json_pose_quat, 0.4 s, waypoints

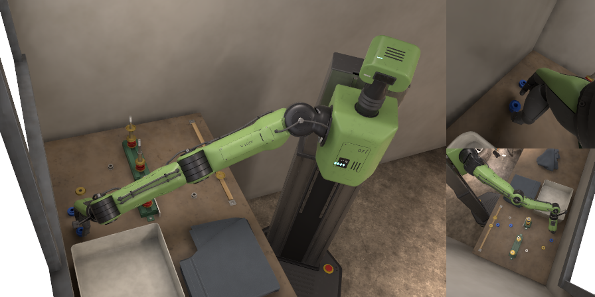R 388 -748 848, 15 -14 -98, -70 -72 0, 29, tips 15 16 124, 15 77 125, 7 44 74, -10 40 66. Base. Camera 1081 -252 2109, -68 -9 -73, -24 96 11
{"arm": {"position": [0.388, -0.748, 0.848], "rotation": [0.038, 0.922, -0.375, 0.094], "gripper": 0.029, "thumb": [0.015, 0.016, 0.124], "index": [0.015, 0.077, 0.125], "middle": [0.007, 0.044, 0.074], "ring": [-0.010, 0.040, 0.066]}, "base": [0.000, 0.000, 0.000]}

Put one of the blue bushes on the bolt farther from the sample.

{"arm": {"position": [0.385, -0.750, 0.843], "rotation": [0.039, 0.922, -0.374, 0.095], "thumb": [0.015, 0.017, 0.124]}}
